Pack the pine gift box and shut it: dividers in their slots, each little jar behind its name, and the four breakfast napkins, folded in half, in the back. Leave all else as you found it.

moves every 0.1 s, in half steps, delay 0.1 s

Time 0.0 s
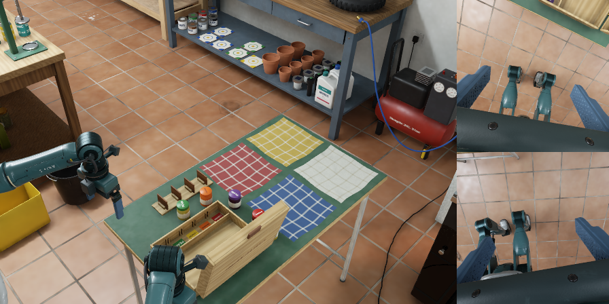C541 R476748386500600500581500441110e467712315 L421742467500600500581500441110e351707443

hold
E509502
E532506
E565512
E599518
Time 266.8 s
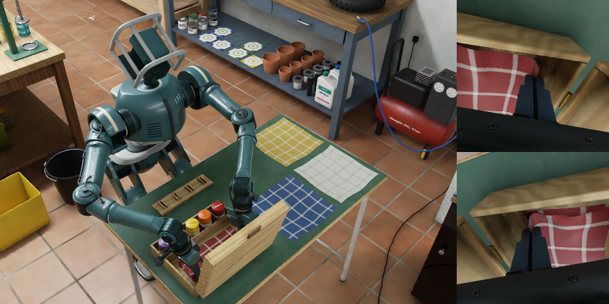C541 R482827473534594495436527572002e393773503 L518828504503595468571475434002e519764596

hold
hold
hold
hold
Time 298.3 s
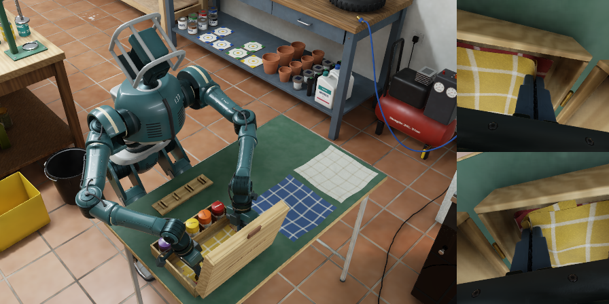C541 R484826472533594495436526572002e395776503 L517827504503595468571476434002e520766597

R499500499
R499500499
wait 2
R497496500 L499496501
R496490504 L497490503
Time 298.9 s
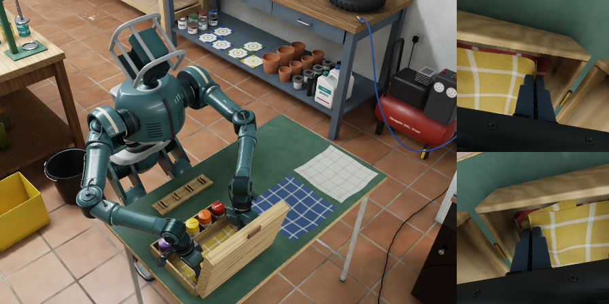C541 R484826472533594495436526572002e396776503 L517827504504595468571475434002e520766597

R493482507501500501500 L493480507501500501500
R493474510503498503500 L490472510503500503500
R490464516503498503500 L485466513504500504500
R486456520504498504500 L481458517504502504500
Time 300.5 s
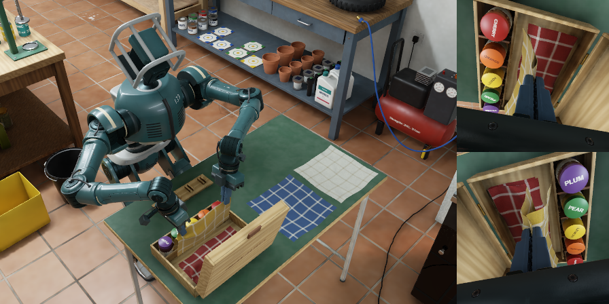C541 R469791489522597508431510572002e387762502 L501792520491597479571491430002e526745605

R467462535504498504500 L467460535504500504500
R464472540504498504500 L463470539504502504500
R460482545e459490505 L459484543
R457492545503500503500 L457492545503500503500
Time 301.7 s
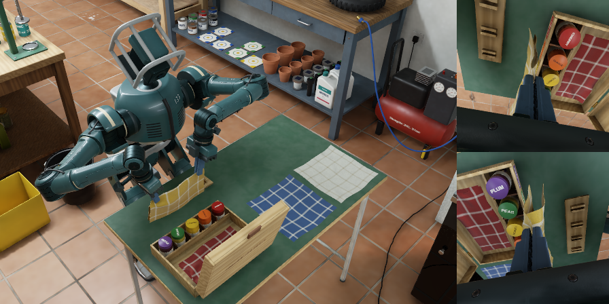C541 R445782514517598513430503571002e366759506 L477783546485598485570499428002e531737615

R486502517501500501500 L483500517
R490500510 L490500510
L496500504
R499500501
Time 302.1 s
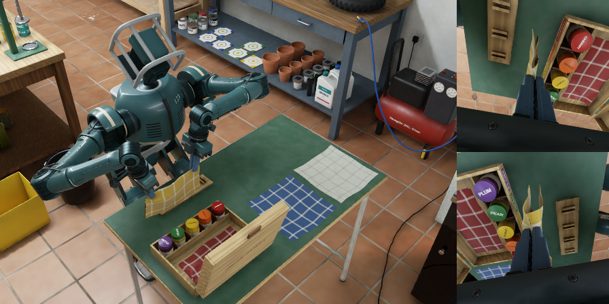C541 R441783518516598513430502571002e363760507 L473784550485598485570500429002e531736615

hold
hold
R500500500
hold
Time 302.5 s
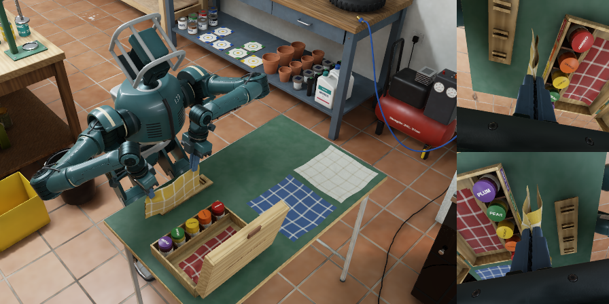C541 R441783518516598513430502571002e363760508 L473784550485598485570500429002e531736615

hold
hold
R500500500503500497500
R500500500506500494500
R500500500510500493500
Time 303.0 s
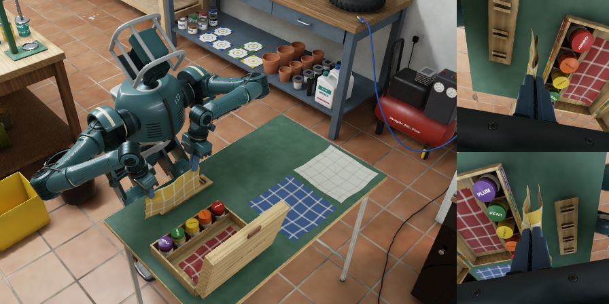C541 R441783518517598514430502571002e362760508 L473784550485598485570500429002e531736615

R500500500512500490500
R500500500512500487500
R500498500514500486500
R500498500511500488500
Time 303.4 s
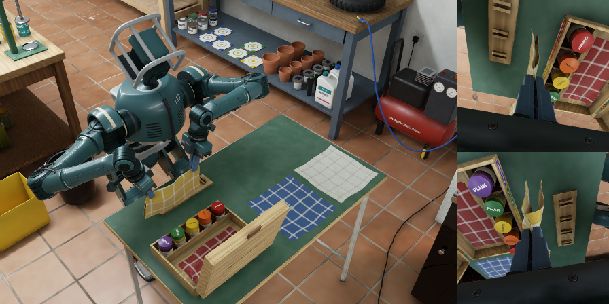C541 R441783518524595522430501571002e358761509 L473784550485598485570500429002e531736615

R500500500507500493500
R500500500
hold
hold
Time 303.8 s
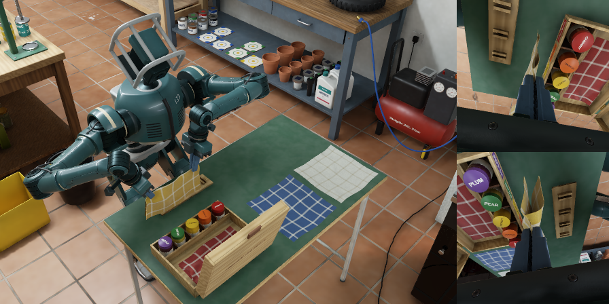C541 R441783519529592527430501571002e356762511 L473784550485598485570500429002e531736615

hold
hold
hold
hold
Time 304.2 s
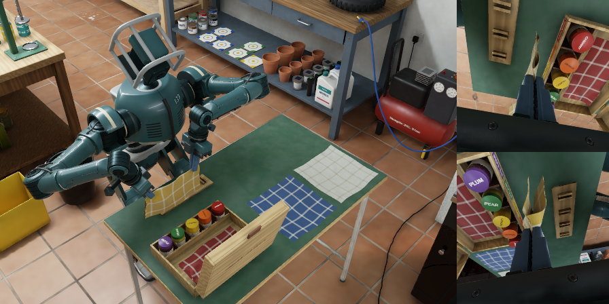C541 R441783518529592527430501571002e356762511 L473784550485598485570500429002e531736615

hold
hold
hold
hold
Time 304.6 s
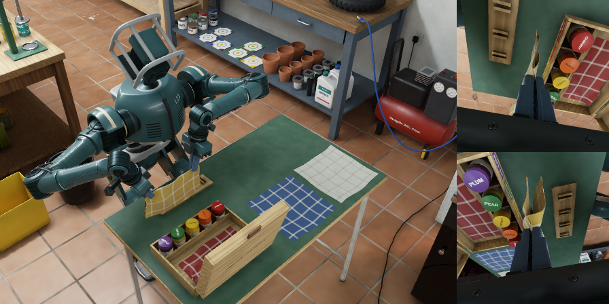C541 R441783519529592527430501571002e356762511 L473784550485598485570500429002e531736615

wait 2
R500500500497500503500
R500500500494500506500
R500502500490500510500
R500502500486500514500
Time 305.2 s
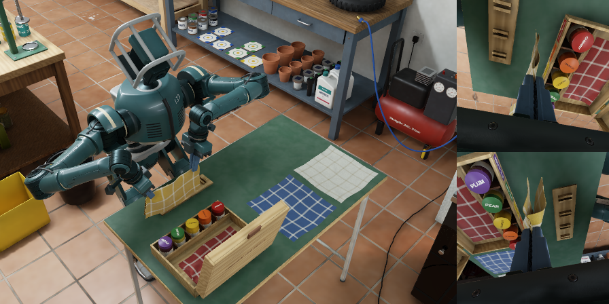C541 R441783518526593524430501571002e357762510 L473784550485598485570500429002e531736615

R500500500483500517500
R499500499483500517500
R499500499483500517500
R499500499483500517500e534480491
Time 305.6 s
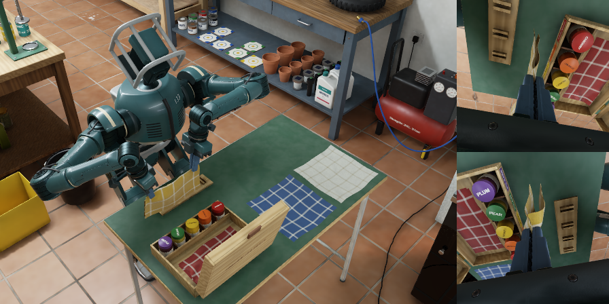C541 R441783518515598513430501571002e362760508 L473784550485598485570500429002e531736615

R500500500483500517500
R500500500485500516500
R500502500488500513500
R500500500492500509500
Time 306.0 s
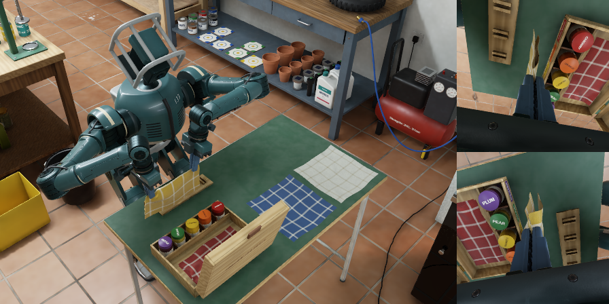C541 R440783518503600501430501571002e369757506 L473784550485598485570500429002e531736615

Re506490500
hold
hold
hold
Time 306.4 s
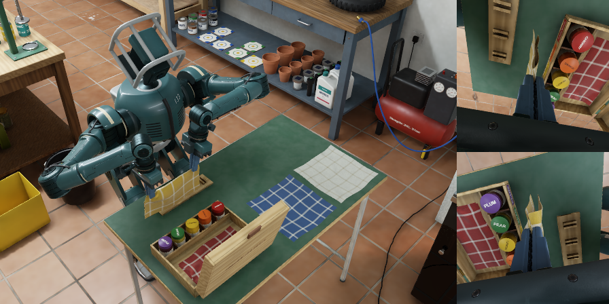C541 R441783518501600499430501571002e371755505 L473784550485598485570500429002e531736615

hold
hold
R501500496 L503500497
R505500491501500499500e499494501 L507500493
R514500486500500497500e499488501 L514500486499500499500
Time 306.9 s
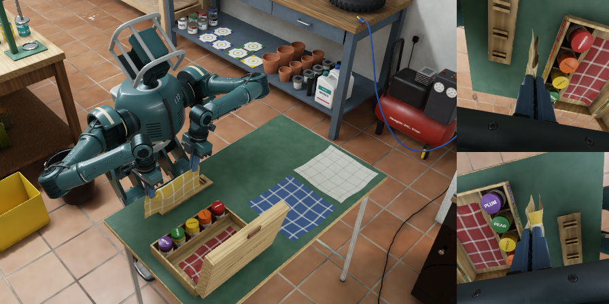C541 R441783518501600499430501571002e371755505 L473784550485598485570500429002e531736615

R519498480500500494500e501488501 L519498480497500497500
R528496471500500492500 L528496471496498496500
R533498462500500489500 L535496464494498494500
R540498455500500489500 L543498458496498493500
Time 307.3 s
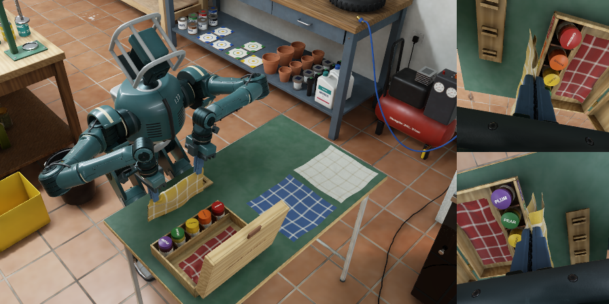C541 R445782513506600499430504571002e371754505 L478783545487598483570497429002e531737615

R544496451498500487500 L547498454496498493500
R550496448497500486500 L551496449493498493500
R551498446497500486500 L550496448491498492500
R550498445495502487500 L551498446491498492500
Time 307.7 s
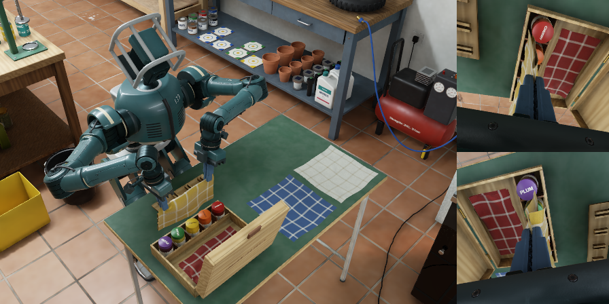C541 R455781502515599499430511571002e376754504 L488782535492597479571490430002e530738613

R550498445494502489500 L551498446493498493500
R550498445493502490500 L551500446491498492500
R550500445491502492500 L553500448491498492500
R550502445491502492500e538494498 L551500446491498492500
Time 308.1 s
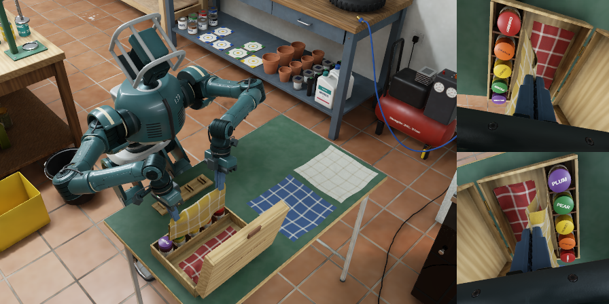C541 R466781491522598495432518571002e383755503 L499782524498596473571483432002e527739609

R550502448491500492500e537492499 L551500446491498492500
R550502448490500490500 L550502448491498492500
R550504445490502490500 L551504446491496492500
R550510445491502492500 L550508448491496492500
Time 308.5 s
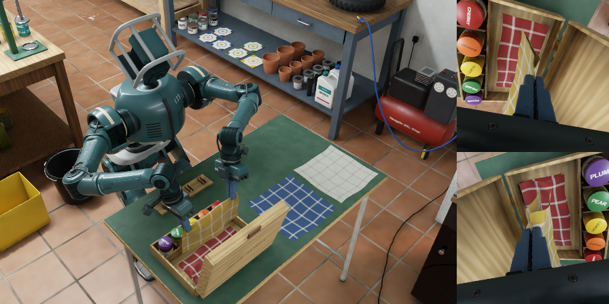C541 R476781480528596490434527570002e391754503 L509782513503595468571475434002e524741604

R547512448491502492500 L548512449491498492500
R540514455490502493500 L543512455491498492500
R536512460491502495500 L537512461493498493500
R529510467494502494500 L530510468494498494500
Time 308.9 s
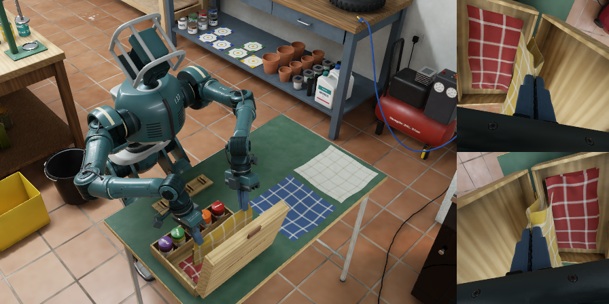C541 R486784470532593484436534569002e399755503 L519785503509592463571468437002e518744599

R523508475494502494500 L523508475496498496500
R514506483 L517504483
R508502491 L510502490497498497500
R504500496 L504502496
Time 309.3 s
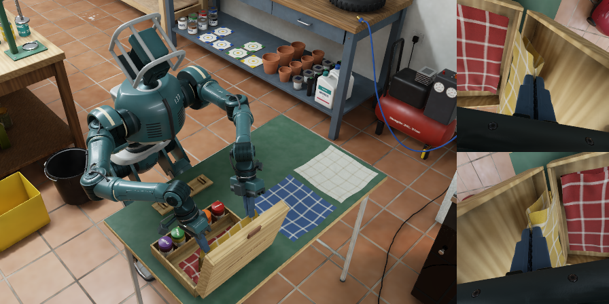C541 R490785465535592481438538569002e404756504 L523786498511591461570465438002e513747595

L503500500
R499500499
hold
hold
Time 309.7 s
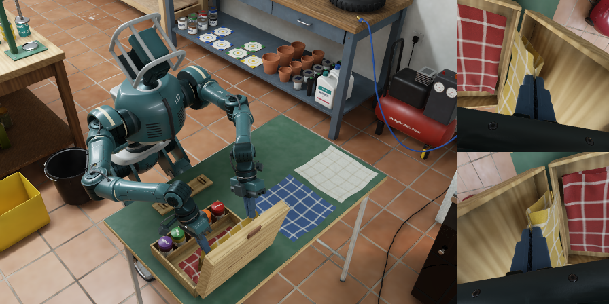C541 R490785465535592481438538569002e404756504 L523786498512591460570464439002e513747594

hold
hold
hold
hold
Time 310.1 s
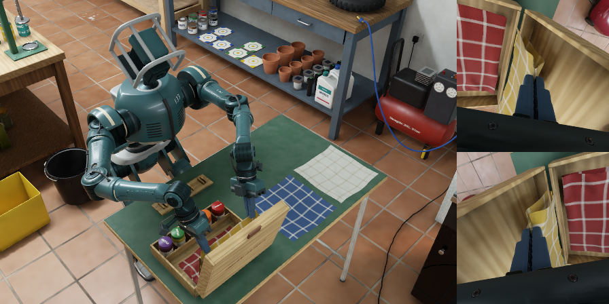C541 R490785465535592481438538569002e404756504 L523786498512591460570464439002e513747594

hold
hold
hold
hold
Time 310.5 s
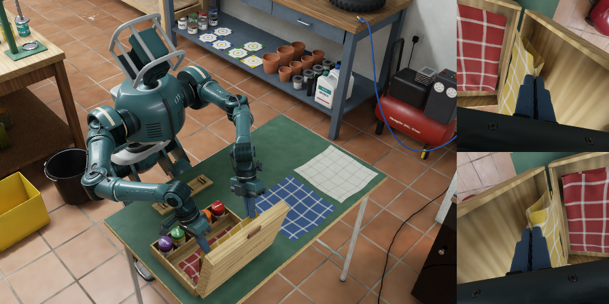C541 R490785465535592481438538569002e404756504 L523786498512591460570464439002e513747594

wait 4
R500504500 L501504501
R500510500499500499500 L501510501
R499522501 L500522503
R497530503 L497530503
R492540509 L492540509503502500500
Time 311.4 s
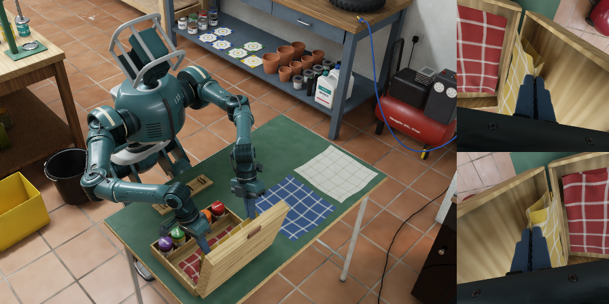C541 R490787465535591481438538568002e403757504 L523788498512591460570464439002e514748595

R488546516501500501500 L486544514
R479548522503500503500 L479548522503500503500
R477546525503500503500 L477546525503500503500
R475544526503500503500 L475544526503502503500
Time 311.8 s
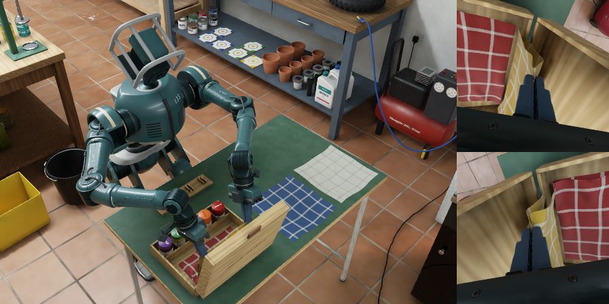C541 R488797468535592482438537569002e399761503 L521798501511591461570465438002e519751597

R472544529504500504500 L474542527504502504500e522504518
R472542532506498506500 L472544529506500506500
R471542530506498506500 L471542530506500506500
R472542529504500504500 L471542530504502504500
